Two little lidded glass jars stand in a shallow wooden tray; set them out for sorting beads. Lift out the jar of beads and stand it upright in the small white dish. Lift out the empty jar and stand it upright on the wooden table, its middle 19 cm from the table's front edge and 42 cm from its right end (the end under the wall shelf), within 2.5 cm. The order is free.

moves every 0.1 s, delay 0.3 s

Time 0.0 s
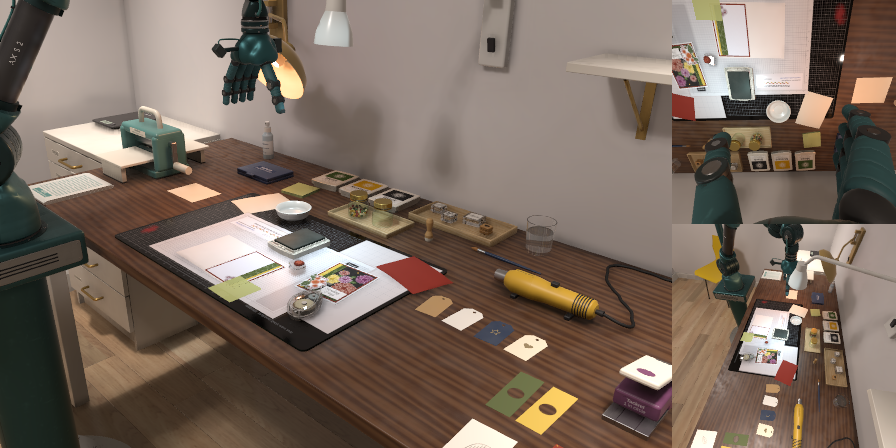C523 R458570602500600500429500571126t500424645i535574647m512574647r488574647l465574647

hold
Ri500503499l500503499
Ri500511495l500511495
Ri500517491l500517491
Ri500519489l500519489
Ri500516489l500516489
Ri500512491l500512491
Ri500508493l500508493
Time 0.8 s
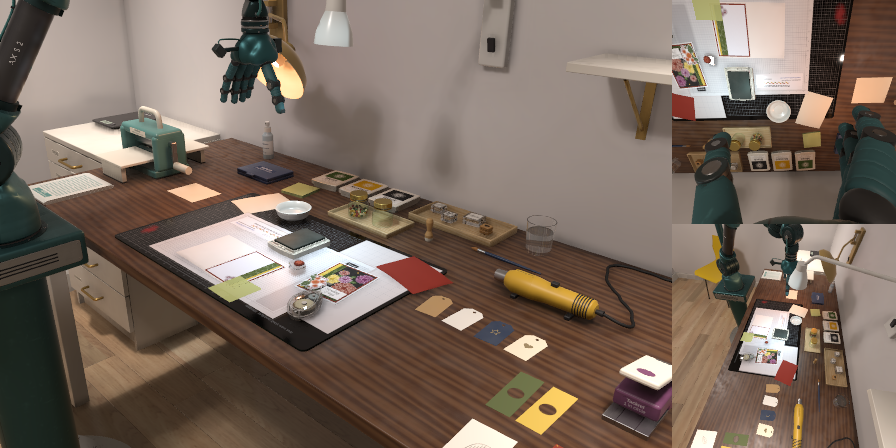C523 R458570602500600500429500571126t500424645i535589639m512574647r488574647l465589639

Ri500505496l500505496
hold
R505505502500502500500t500504500m500496500r500496500
R514513505500504499500t500507500m500493500r500493500
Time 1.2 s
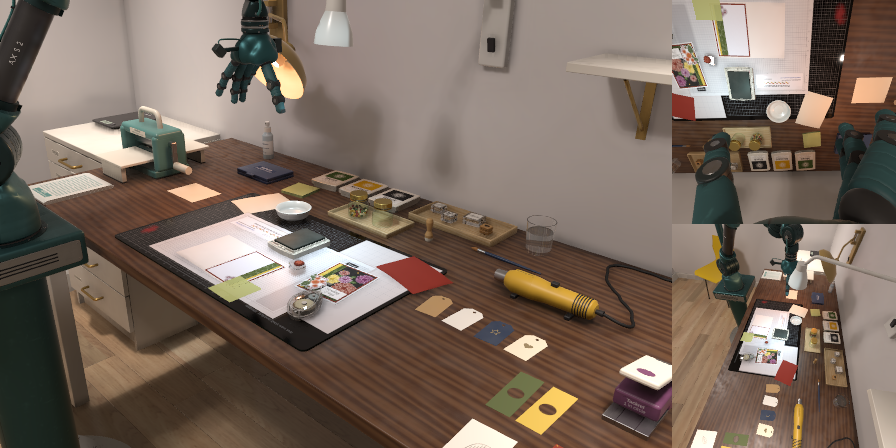C523 R458570602500600500429500571126t500424644i535602630m512574647r488574647l465602630

R525524508501508499500t500510500m500491500r500491500
R532532510502512498500t500510500m500490500r500490500
R536535511502516498500t500509499m500490499r500490499
R536536512502518497500t500508499m500489499r500489499
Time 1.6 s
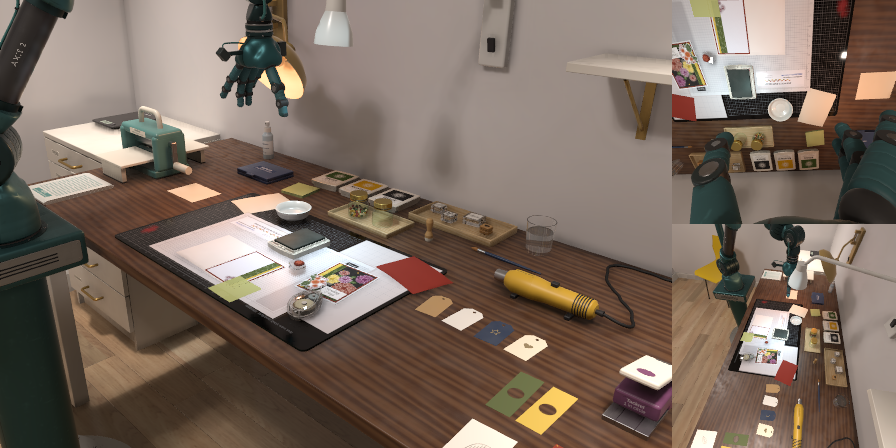C523 R463575604501600500433500575118t500430645i535603629m512566647r488566647l465603629

R536535512502519497500t500507500m500490500r500490500
R534534511502519496500t500507499m500495500r500495500
R534533511503519496500t500507499m500494500r500494500
R534532512503519496500t500508499
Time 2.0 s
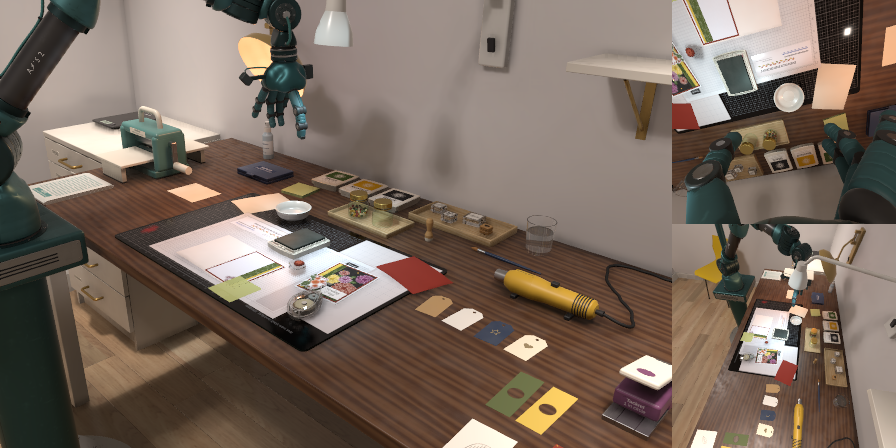C523 R479590609505600502456500590093t500440645i535603629m512552647r488552647l465603629

R535534512502519497500t500501500m500498500r500498500
R536536513502519497500t500507501i500497503m500492500r500492500l500497503
R538537512502517497500t500499500i500499500m500499500r500499500l500499500
R538536512502515496500t500503500
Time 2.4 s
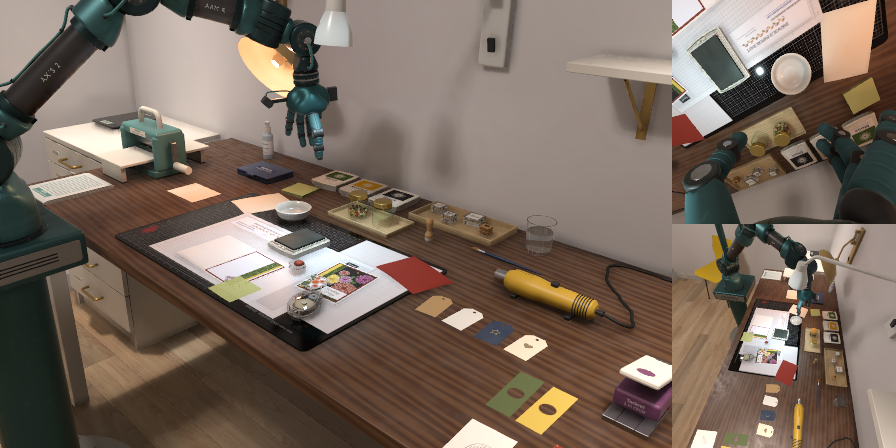C523 R491602612509600503478499597084t500446644i535603629m512548646r488548646l465603629

R534533511501511497500t500504500m500499500r500499500
R528527509501506498500m500501500r500501500
R519518506i500502498l500502498
R512511504
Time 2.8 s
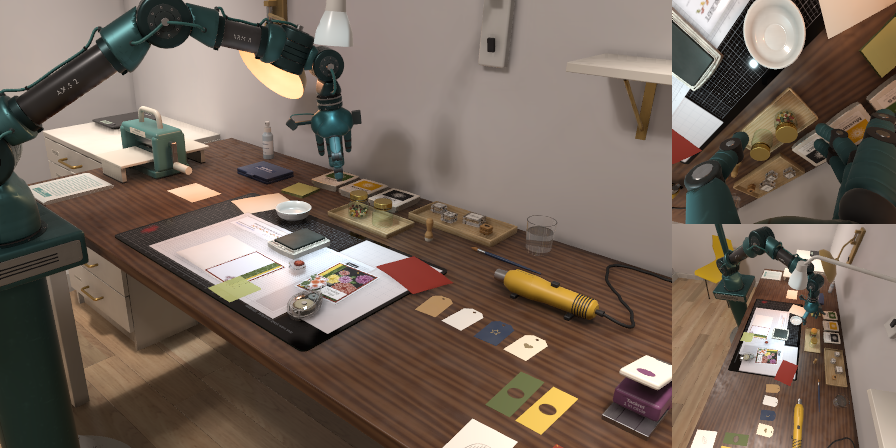C523 R507617617513599503500497600079t500448645i535598633m512545646r488545646l465598633

R506505502i500505496m500501500r500501500l500502498
hold
Ri500506494
Ri500503497
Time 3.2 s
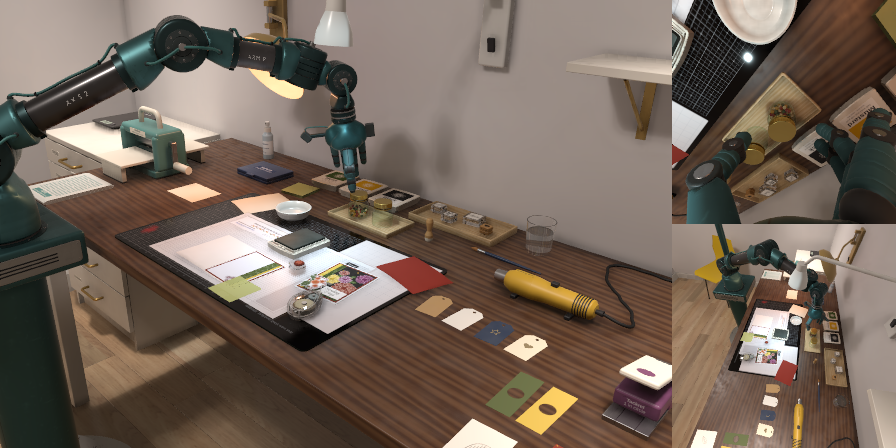C523 R512622618514599503500497600078t500450645i535598633m512546646r488546646l465596635

Ri500503497
R501502500t500502499i500502498m500498500r500498500l500507494
R505511500t500505499m500494500r500494500
R508521500t500508500m500491500r500491500
R509528499t500511500i500503497m500489500r500489500
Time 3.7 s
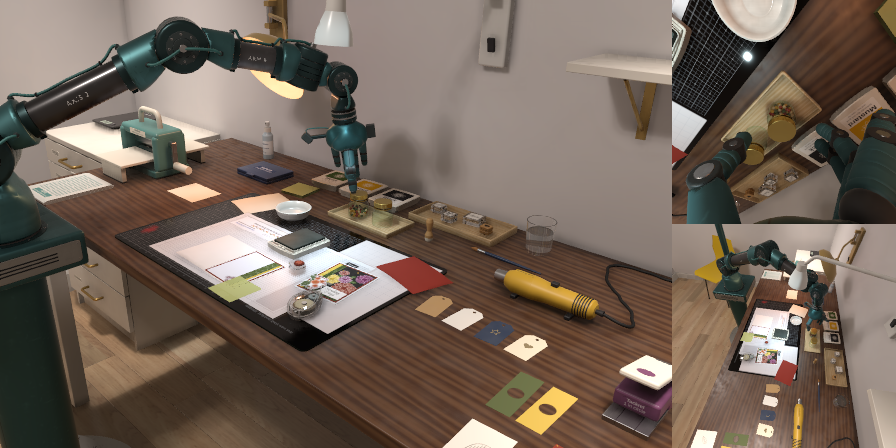C523 R512622618514599503500497600077t500451645i535600632m512546646r488546646l465596635

R508528499t500510500m500488500r500488500
R505522499t500511500m500488500r500488500
R502514500t500511500m500488500r500488500
Rt500512500m500488500r500488500
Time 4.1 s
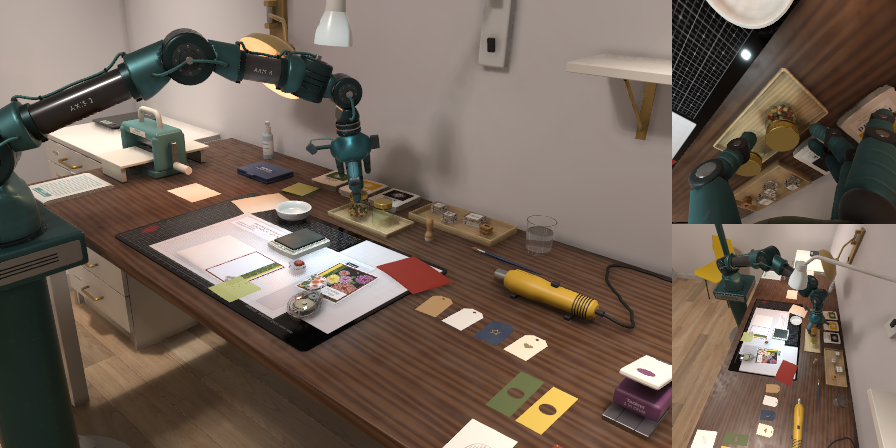C523 R515631618514599503500497600057t500459644i535599632m512535647r488535647l465601631

R500502501t500512500m500494500r500494500
Rt500503499m500498499r500498499
R500501500t500508498i500501499m500493498r500494498l500499501
Rt500514495i500498502m500488496r500489496l500496503
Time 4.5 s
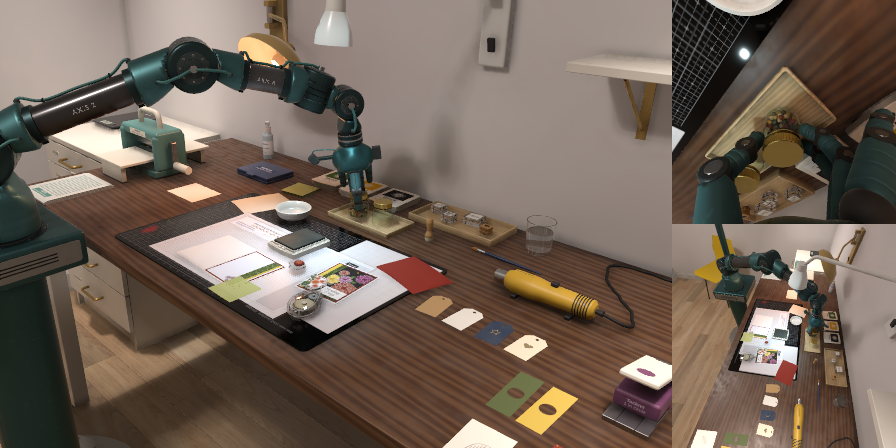C523 R516635618514599503500497600040t500467645i535599633m512526647r488525647l465601631

Rt500516495i500495504m500487496r500488496l500493505
Rt500517495i500494504m500486496r500487496l500493505
Ri500494504l500493505
Ri500494504l500493504
R500494500i500493504l500493504
R499483500i500493504l500493504
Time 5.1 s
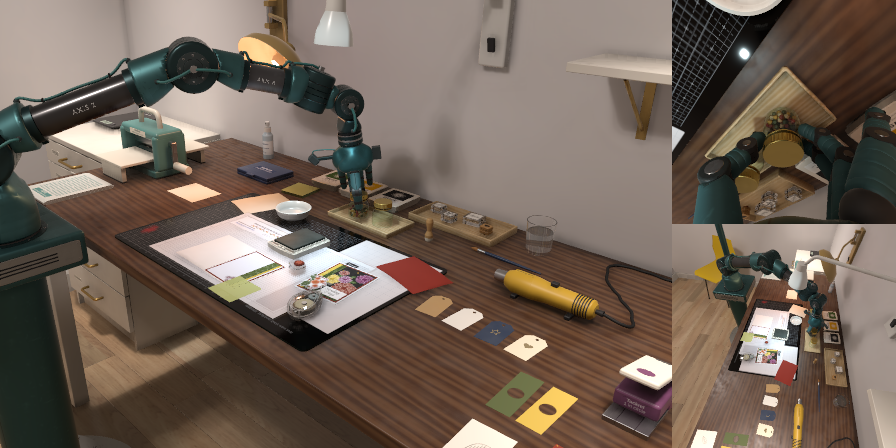C523 R516635618514599503500497600037t500469644i535591638m512525646r488524646l465593637

R490473499l500493504
R476469497i500495503l500493504
R460475494t500514496i500496502m500489497r500488497l500494503
R449488492
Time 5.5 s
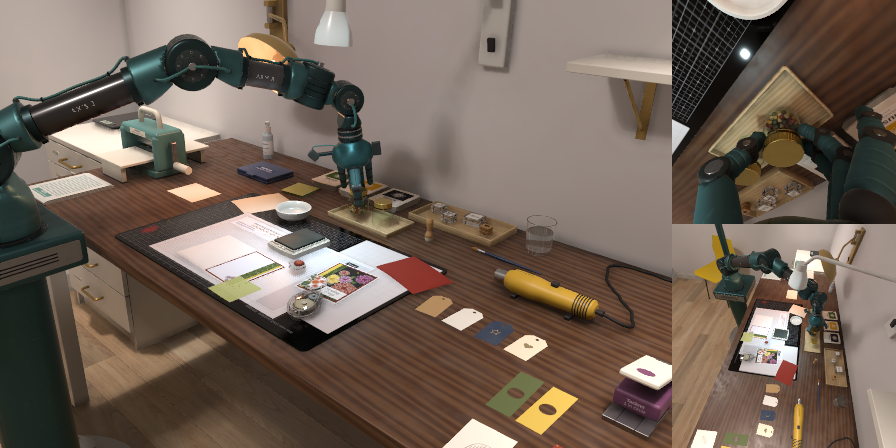C523 R513628618514599503500497600032t500471643i535584642m512522646r488522646l465583643

R443498491
R442501491i500498501
R446500492
R455500493
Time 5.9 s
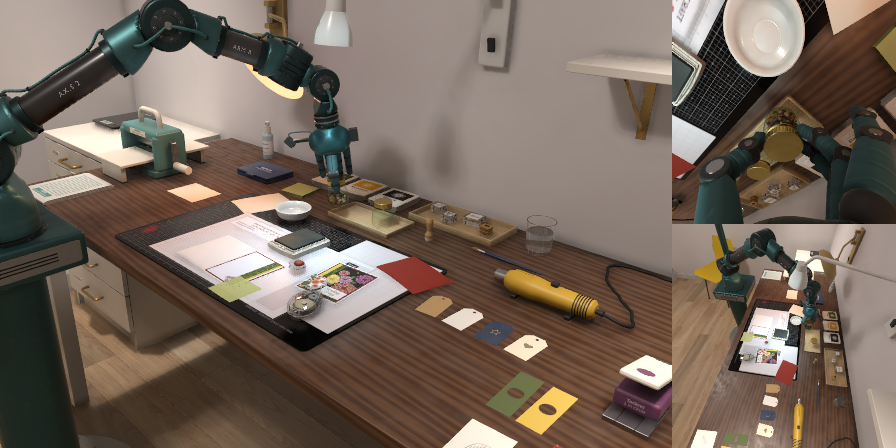C523 R493624615515599503500496600032t500471644i535580644m512522646r488522646l465578645

R467500495
R479500496
R490500498
R497500499
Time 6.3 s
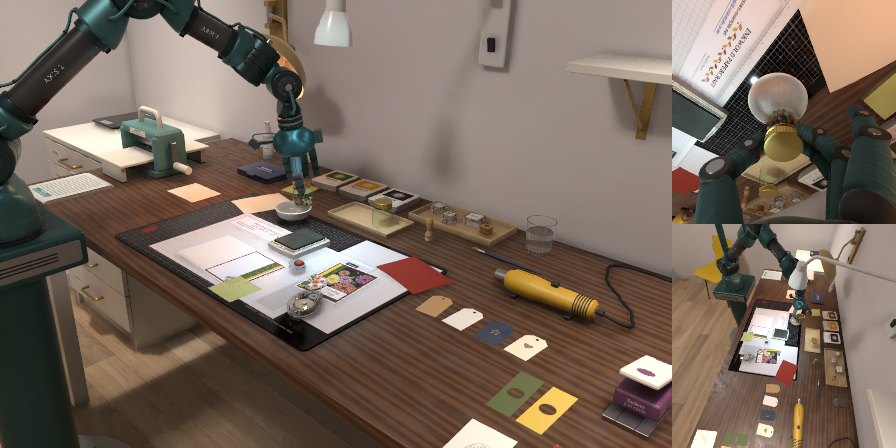C523 R478624613515599503500496600032t500471644i535579645m512522646r488522646l465578645

hold
hold
R500500500
R500501500500500501500
R500506500500500504500
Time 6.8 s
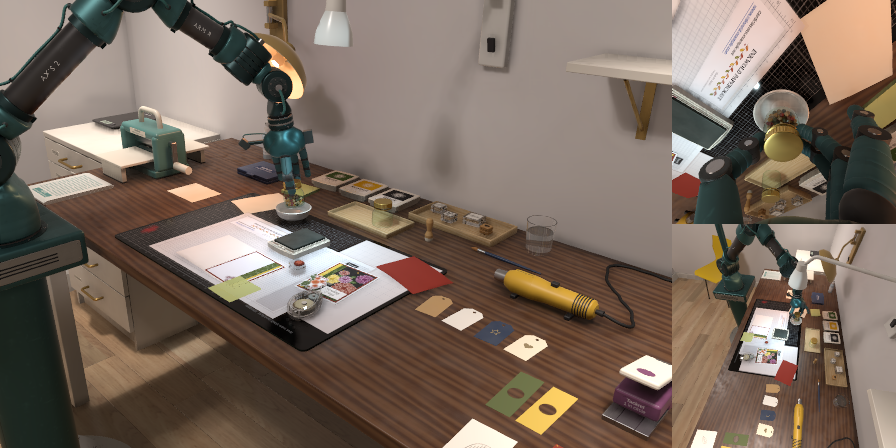C523 R475624613514599503500497600032t500471644i535579645m512522646r488522646l465578645

R501512500501500507500
R501515499501500508500
R501514499501500507500
R500511500
R500508500
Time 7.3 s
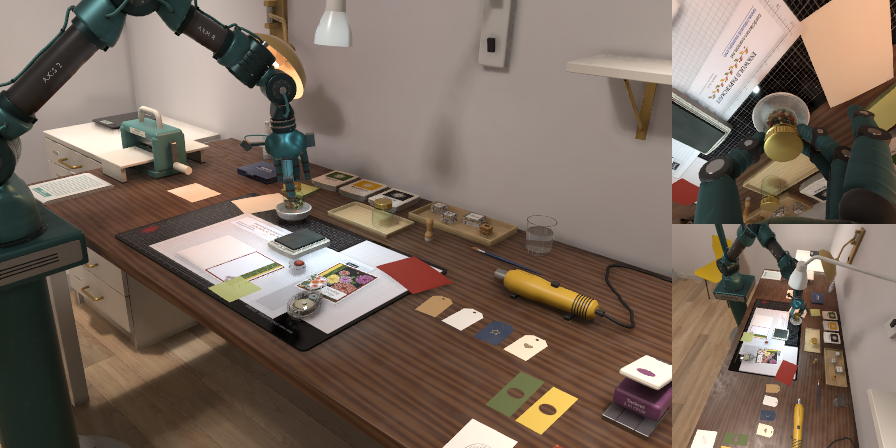C523 R475627613508600504500496600032t500471644i535579645m512522646r488522646l465578645

R500504500
R500502500
hold
hold
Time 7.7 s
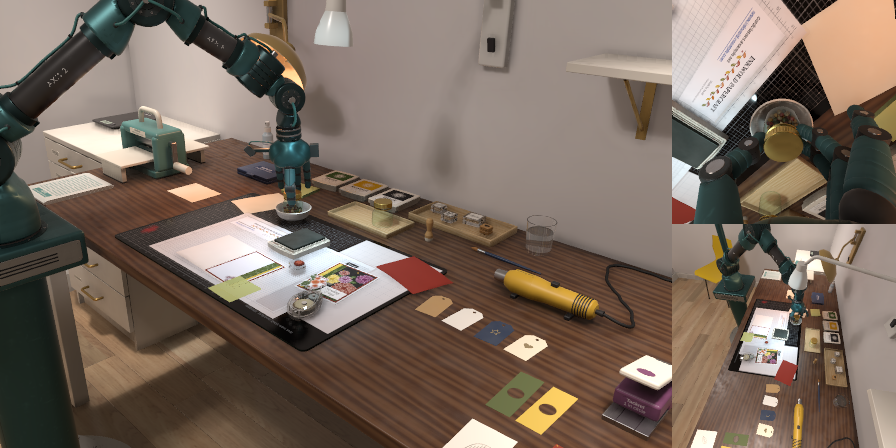C523 R475631613503600505501495600032t500471644i535579645m512522646r488521646l465578645

R500501500t500507499m500494499r500494499
R500500500t500499500m500499500r500499500
Rm500501500r500501500
hold
Rt500499500m500501500r500501500
Rm500501500r500501500
Rt500495500i500502499m500506500r500505500l500502499
Rt500490500i500512493m500513500r500513500l500513493
Rt500487500i500517490m500515500r500515500l500514492
R500497500t500487500i500516489m500514500r500514500l500514492
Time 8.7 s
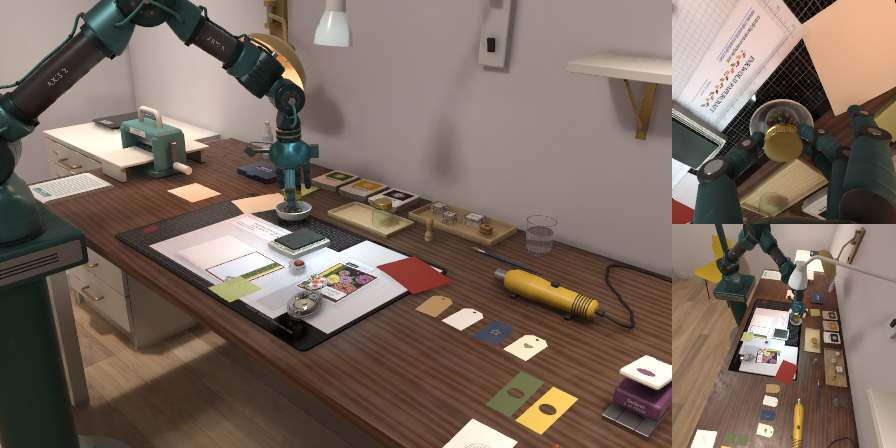C523 R475631613503600505501495600038t500468644i535579645m512525646r488525646l465578645

R500489500t500487500i500511492m500512500r500512500l500513491
R504479500t500490500i500508494m500509500r500509500l500510492
R516473498500500497500t500494500
R531475495500500493500t500498500i500503498l500503497
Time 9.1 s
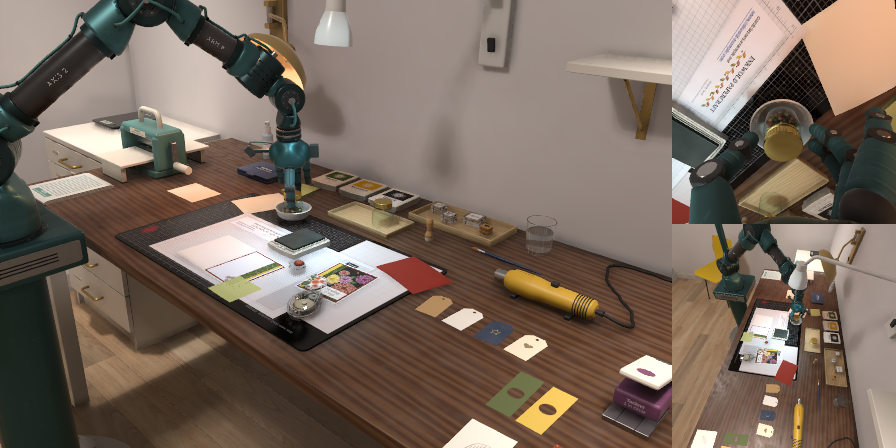C523 R475630613503600505501495600067t500456644i535597634m512541646r488541647l465596635

R544484493500501488500l500504496
R551495492500501483500l500504496
R554502492499501480500l500503498
R554503492499500479500
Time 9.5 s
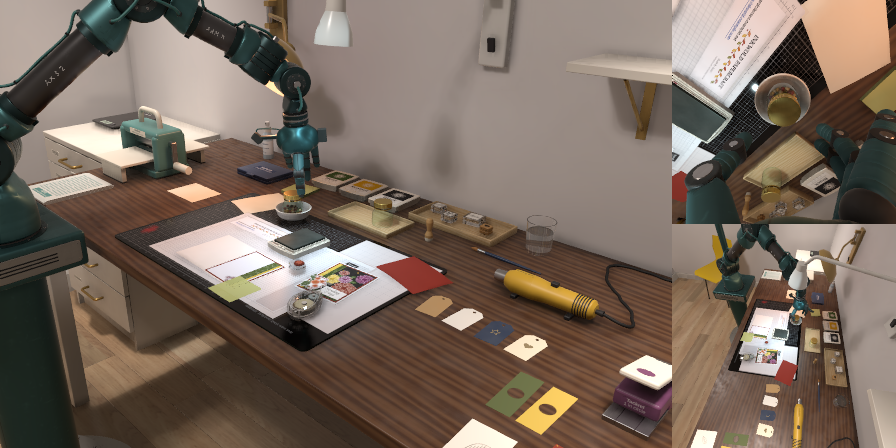C523 R488620610514599505501495600077t500451644i535602630m512547646r488546647l465599632

R554503492500500481500l500503497
R554503492500501483500
R548503493500501489500l500501499
R538502495
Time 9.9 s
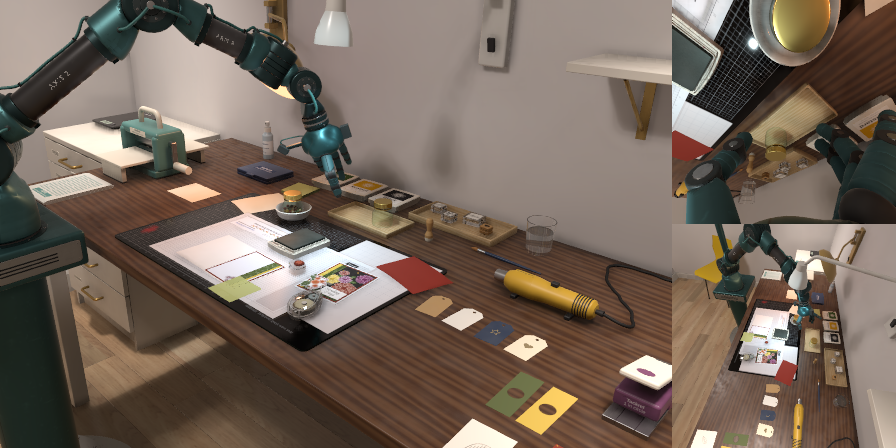C523 R510621607539592504500496600077t500451644i535602629m512547646r488547647l465602630

R526501496
R515501499
R506501499
hold
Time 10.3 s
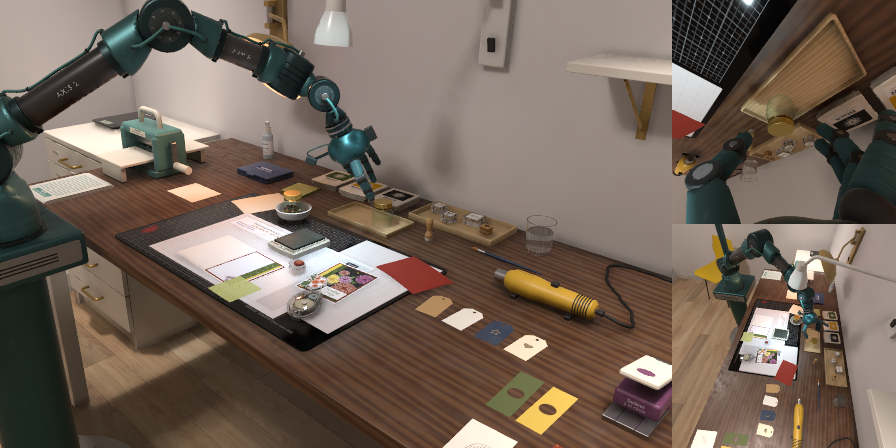C523 R524621604545589503501496600077t500451644i535602629m512547646r488547647l465602629

hold
hold
R505511500t500503500m500496500r500496500
R509522500t500507500m500492500r500493500
R510533499t500510500m500489500r500490500
